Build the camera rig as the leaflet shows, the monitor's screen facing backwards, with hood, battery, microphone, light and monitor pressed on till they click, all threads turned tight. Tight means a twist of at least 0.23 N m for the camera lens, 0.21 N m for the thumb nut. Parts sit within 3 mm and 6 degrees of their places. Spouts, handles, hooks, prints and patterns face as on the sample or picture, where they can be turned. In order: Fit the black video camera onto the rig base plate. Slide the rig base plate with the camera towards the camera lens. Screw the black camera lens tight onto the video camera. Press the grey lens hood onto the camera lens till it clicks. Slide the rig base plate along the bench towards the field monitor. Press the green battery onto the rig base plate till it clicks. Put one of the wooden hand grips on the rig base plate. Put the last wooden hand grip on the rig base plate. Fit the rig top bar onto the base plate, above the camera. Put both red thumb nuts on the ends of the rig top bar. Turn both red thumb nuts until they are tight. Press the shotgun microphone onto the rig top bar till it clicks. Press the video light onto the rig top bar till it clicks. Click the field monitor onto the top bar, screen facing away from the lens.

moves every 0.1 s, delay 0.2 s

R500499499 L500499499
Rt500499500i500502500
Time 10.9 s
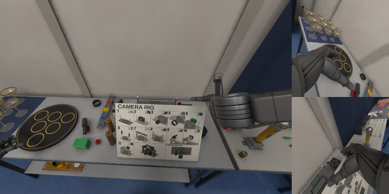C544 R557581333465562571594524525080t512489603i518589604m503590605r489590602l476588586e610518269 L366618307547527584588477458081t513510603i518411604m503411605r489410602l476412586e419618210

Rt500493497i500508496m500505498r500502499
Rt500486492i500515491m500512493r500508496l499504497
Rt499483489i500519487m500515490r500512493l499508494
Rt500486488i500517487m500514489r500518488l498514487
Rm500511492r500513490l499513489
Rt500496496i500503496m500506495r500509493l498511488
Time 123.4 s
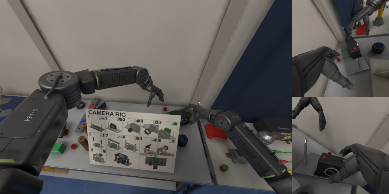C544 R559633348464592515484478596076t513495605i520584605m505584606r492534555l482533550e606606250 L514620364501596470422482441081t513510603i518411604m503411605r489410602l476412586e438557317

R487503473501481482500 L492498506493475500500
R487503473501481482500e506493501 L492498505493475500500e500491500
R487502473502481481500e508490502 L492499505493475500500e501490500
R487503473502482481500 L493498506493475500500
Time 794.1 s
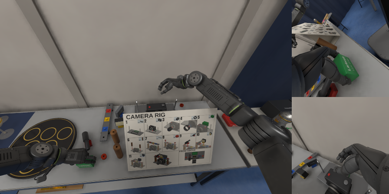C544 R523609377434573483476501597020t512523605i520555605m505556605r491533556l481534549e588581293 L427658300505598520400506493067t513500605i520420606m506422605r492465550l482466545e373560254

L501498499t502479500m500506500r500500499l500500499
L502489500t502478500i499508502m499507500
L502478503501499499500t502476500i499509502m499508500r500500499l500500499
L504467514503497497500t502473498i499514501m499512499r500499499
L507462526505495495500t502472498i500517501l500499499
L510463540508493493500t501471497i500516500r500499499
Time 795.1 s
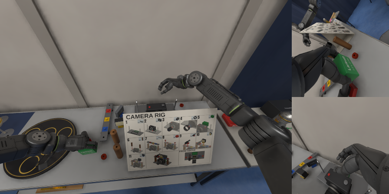C544 R523609377434573483476501597020t512523605i520555605m505556605r491533556l481534549e588581293 L430643316512595530403517485065t513499604i520422606m505422606r492464548l481465544e373556254

L515473558509488489500
L516475555507488489500
L515477550505489490500
L513481541504491491500e508522517
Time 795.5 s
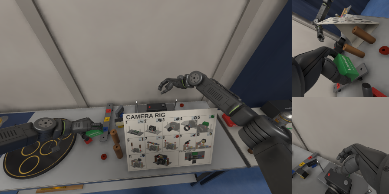C544 R523609377434573483476501597020t512523605i520555605m505556605r491533556l481534549e588581293 L435634335519590540408530475065t513499604i519421606m505422606r492464547l481465543e375564257

L511485531503493494500
L507490519502495496500
hold
hold
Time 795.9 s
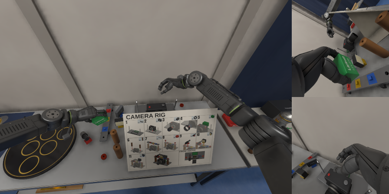C544 R523609377434573483476501597020t512523605i520555605m505556605r491533556l481534549e588580293 L439629347522587544413538469065t513499604i519422606m505422606r492464547l481465543e377570261

hold
hold
B500500496
B500500485
B500500469
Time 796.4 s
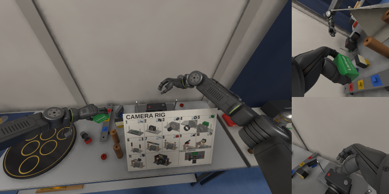C544 R523609377434573483476501597020t512523605i520555605m505556605r491533556l481534549e588580293 L439629348522586545414539468065t513499604i519422606m506422606r492464547l481465543e377570262

B500499454
B499499443
B499499435
B499499431
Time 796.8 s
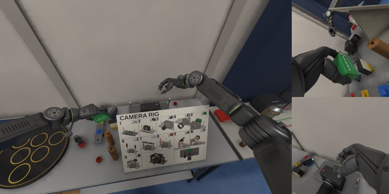C544 R523609377434573483476501597020t512523605i520555605m505556605r491533556l481534549e590580290 L439629348522586545414539468065t513499604i519422606m505422606r492464547l481465543e379570265

B500499431
B500499436
B499499445
B499500458
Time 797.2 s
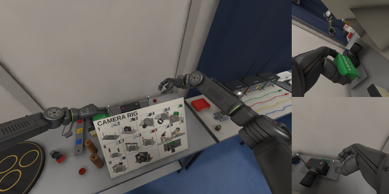C544 R523609377434573483476501597020t512523605i520555605m505556605r491533556l481534549e590581291 L439629348522586545414539468065t513499604i519422606m505422606r492464547l481465543e378570265

B500500473
B500500488
hold
Lt500471498i500513501
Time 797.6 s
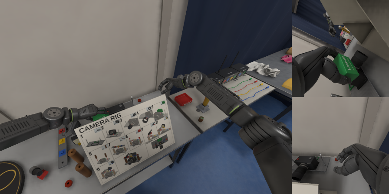C544 R523609377434573483476501597020t512523605i520555605m505556605r491533556l481534549e588581293 L439629348522586545414539468065t513499604i519422606m506422606r492464547l481465543e376570262

hold
hold
hold
L501497509498499502500
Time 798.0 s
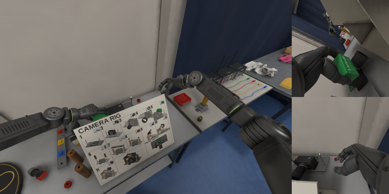C544 R523609377434573483476501597020t512523605i520555605m505556605r491533556l481534549e588580293 L439629348522586545414539468065t513500604i520422606m506422606r492464547l481465543e377570262

L501495522495498505500
L502493538492496509500
L502492550490495511500
L502493559489494513500
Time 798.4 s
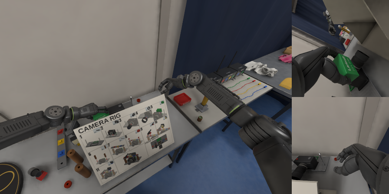C544 R523609377434573483476501597020t512523605i520555605m505556605r491533556l481534549e588580293 L439629352520588543413536466065t512500604i520422606m506422606r492464547l481465543e379571267

L503497563490493513500
L506506562490493512500
L509517556491495510500e548513556
L511528542493497507500e546516546
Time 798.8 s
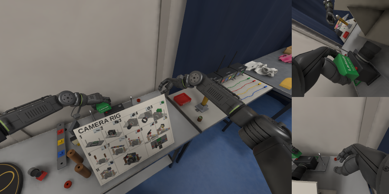C544 R523609377434573483476501597020t512523605i520555605m505556605r491533556l481534549e588580293 L439628369506594532412520458065t512500604i520422606m506422606r492464547l481465543e388575283

L512536528495499505500t502471498e542517536
L510540515497500503500
L507540506
L504535501
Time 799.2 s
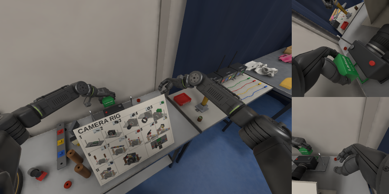C544 R523609377434573483476501597020t512523605i520555605m505556605r491533556l481534549e588580292 L442637383498597524412509454065t512500604i520422606m506422606r492464547l481465543e401580295

L502528499500500500500
L502518498t503471498
L502510498
hold
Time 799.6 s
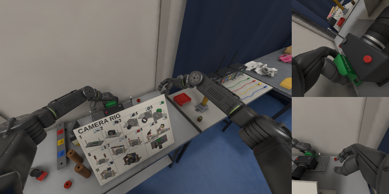C544 R523609377434573483476501597020t512523605i520555605m505556605r491533556l481534549e588580292 L443648384497597523412508454065t512500604i520422606m506422606r492464547l481465543e406585297

hold
hold
hold
L500501498
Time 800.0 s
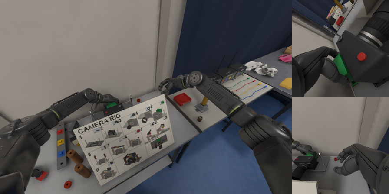C544 R523609377434573483476501597020t512523605i520555605m505556605r491533556l481534549e588580292 L443651384497597523412508454065t513500605i520422606m506422606r492464547l481465543e407586297

L499505498
L499507498500501500500
L500507498
L500506498
L501506499
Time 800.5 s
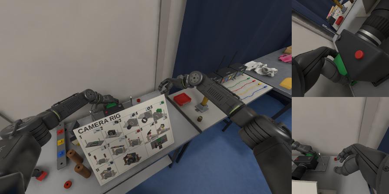C544 R523609377434573483476501597020t512523605i520555605m505556605r491533556l481534549e588580292 L443652384497597523411508454065t514500604i520422606m506423606r492464547l481465543e408587297

L501506499
hold
hold
hold
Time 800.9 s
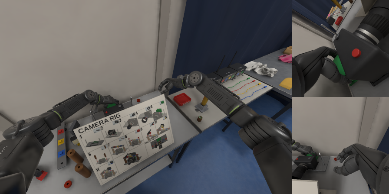C544 R523609377434573483476501597020t512523605i520555605m505556605r491533556l481534549e588581293 L443653385497597523411509455065t514500604i520422606m506423605r492464547l481465543e409588298

L500505499t503455491i499521500m499520497
L500507499t505440479i498531497m499528493
L500509499t505439477m499529492
L501510499t506439475i498533495m499530491
L501512499
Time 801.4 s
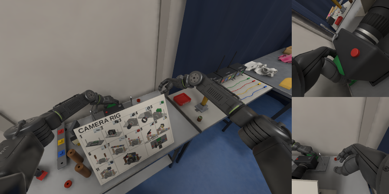C544 R523609377434573483476501597020t512523605i520555605m505556605r491533556l481534549e587581294 L442654385497597523411509455064t513499605i520423606m505423605r492464547l481465543e409588298

L500514500m499530492
L500515500t506438475i498531496m499529493
L500515500
hold
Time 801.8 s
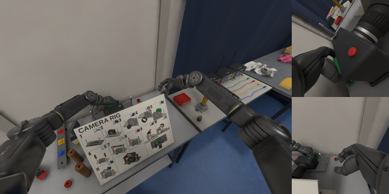C544 R523609377434573483476501597020t512523605i520555605m505556605r491533556l481534549e587581294 L443655385497597523411508454063t512499604i519424606m505424605r492464547l481465543e410589299

hold
hold
hold
hold
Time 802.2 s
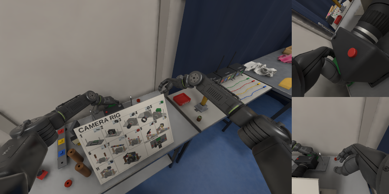C544 R523609378434573483476501597020t512523605i520555605m505556605r491533556l481534549e587581295 L443655386496597523411508454063t511499604i519424605m504424605r492464547l481465543e411589300

L500506499
L500500499
L500497499
L500495499
hold
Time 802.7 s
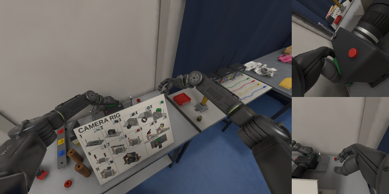C544 R523609377434573483476501597020t512523605i520555605m505556605r491533556l481534549e587581293 L443655385496597522411507454063t512500604i519424606m504424605r492464547l481465543e410588298

hold
hold
hold
hold
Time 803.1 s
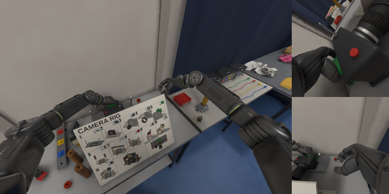C544 R523609377434573483476501597020t512523605i520555605m505556605r491533556l481534549e588580292 L443655384496597522411507455063t512500604i519424606m505424605r492464547l481465543e409588297

L501498498
L501500498t504449486i499523498m500522495
Lt500482500i500508500m500508499
Lt500501500i500500501m499500500
Lt500502500i500499500m500499500
Lt500502500i500499500m500499500
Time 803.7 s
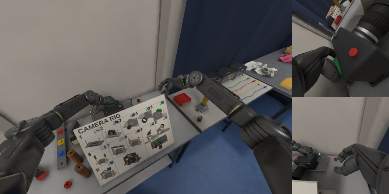C544 R523609377434573483476501597020t512523605i520555605m505556605r491533556l481534549e588580293 L443655384497597523411508454066t512501604i519422605m505422605r492464547l481465543e409588297

Lt500501500i500499500m500498500
Lt500505500i500495500m500494500r500501501l500500501
Lt501509498i500490498m500489500r500500503
Lt501507499i500490498r500501503l500501503
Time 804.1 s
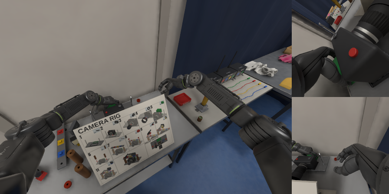C544 R523609377434573483476501597020t512523605i520555605m505556605r491533556l481534549e588580293 L443655384497597523411508455073t512505604i519419605m505419605r492464547l481465543e409589297

Li501494499r500501506l501502505
Lt500500501i500499500l501501503
Lr500501504
Lr500500502l500500501
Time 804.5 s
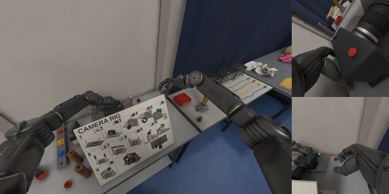C544 R523609377434573483476501597020t512523605i520555605m505556605r491533556l481534549e588580293 L443655384497597523411508455081t513512603i520409604m505410605r492466553l482466547e409589297

R500498498 L501498499i500501500r500500501
R500494498e498495501 L501493499r500500501e503492504
R501486499e498487501 L501485499l501501502e503484503
R501476499e498478501 L500475499e502475503
R501468498e498471502 L500468498l500500501e500471502
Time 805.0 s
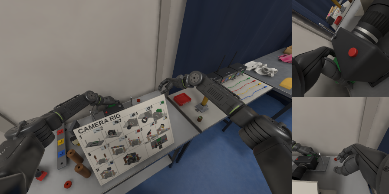C544 R523609377434573483476501597020t512523605i520555605m505556605r491533556l481534549e588580292 L443655384497597523411508455081t512511603i520411604m505410605r492466555l482466548e409587297

R500465498e498469502 L500465498l500500501e500469501
R500466498e498470502 L500466498e501470501
R501469499e497471501 L501468498e502471502
R501471499e497472501 L501470499e503472502
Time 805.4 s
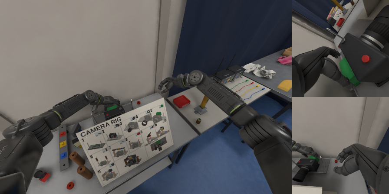C544 R523608377434573483476501597020t512523605i520555605m505556605r491533556l481534549e588579293 L443653384497597523411508455081t513510603i520411604m505410605r492466556l482467550e408586297

R501472499e498472501 L501471499e504473502
R500476498e497474501 L501475499e506475502
R500483498e497480501 L501483498e507481502
hold
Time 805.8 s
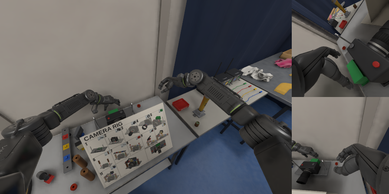C544 R523607377434573483476501597020t512523605i520555605m505556605r491533556l481534549e588579293 L443653384497597523411508455081t513510603i520411604m505410605r492466556l482467550e408586297

hold
hold
hold
hold
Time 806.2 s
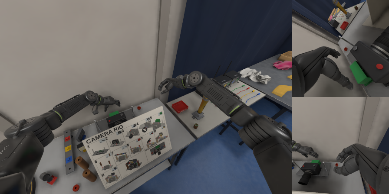C544 R523609377434573483476501597020t512523605i520555605m505556605r491533556l481534549e588581293 L443655384497597523411508455081t513510603i520411604m505410605r492466556l482467550e409588297

hold
L498497487497498499500t500496501i500508501m500504500
R501499498 L496496474494496498500t500491501i500514501m500510500
L493496457490493496500t500489501i500515501m500512500
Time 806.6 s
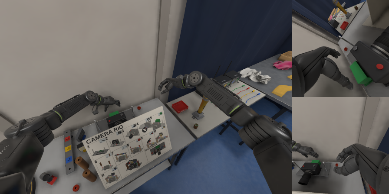C544 R523609377434573483476501597020t512523605i520555605m505556605r491533556l481534549e588580292 L443655383497597523411508454081t513510604i520413604m505411605r492466556l482467550e408587297

L492495445488491494500t500487500i500506500m500512500
L488494437486492494500t500495500m500501500
L484494433486494494500t501485500i500510500m500508500r500500499l500500499
L479493433486496494500t500497500i500503500m500503500r500501500l500500499
